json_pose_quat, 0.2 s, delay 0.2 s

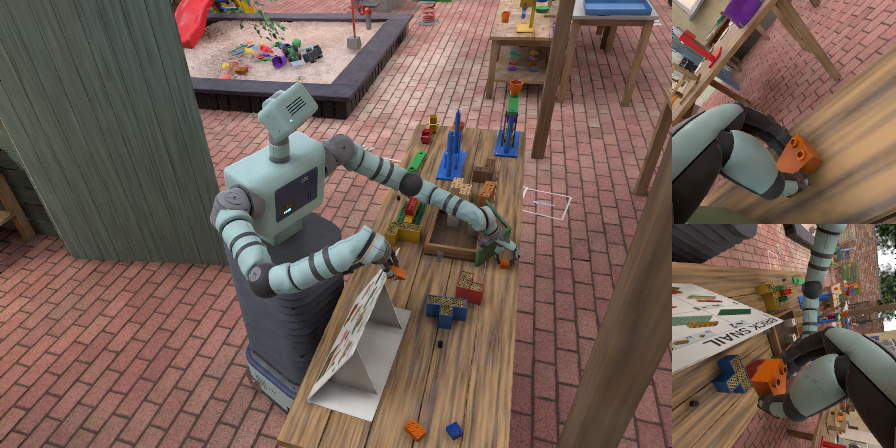R 568 -86 1081, 33 25 -91, -60 80 0, 27, tips 14 20 105, 20 60 105, 6 59 105. L 631 481 757, 0 0 -100, -84 -54 0, 28, tips 13 -19 104, 20 -60 105, 6 -60 105. Base. Camera 1148 -844 1946, -58 56 -59, 73 68 -7
{"right": {"position": [0.568, -0.086, 1.081], "rotation": [0.203, -0.307, 0.927, 0.067], "gripper": 0.027, "thumb": [0.014, 0.020, 0.105], "index": [0.020, 0.060, 0.105], "middle": [0.006, 0.059, 0.105]}, "left": {"position": [0.631, 0.481, 0.757], "rotation": [0.002, 0.879, -0.477, 0.001], "gripper": 0.028, "thumb": [0.013, -0.019, 0.104], "index": [0.020, -0.060, 0.105], "middle": [0.006, -0.060, 0.105]}, "base": [0.000, 0.000, 0.000]}

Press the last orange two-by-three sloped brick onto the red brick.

{"right": {"position": [0.556, -0.111, 1.081], "rotation": [0.204, -0.263, 0.941, 0.057], "gripper": 0.012, "thumb": [0.014, 0.035, 0.101], "index": [0.019, 0.054, 0.104], "middle": [0.005, 0.052, 0.103]}, "left": {"position": [0.631, 0.482, 0.785], "gripper": 0.011, "thumb": [0.015, -0.040, 0.098], "index": [0.019, -0.049, 0.103], "middle": [0.005, -0.050, 0.102]}}
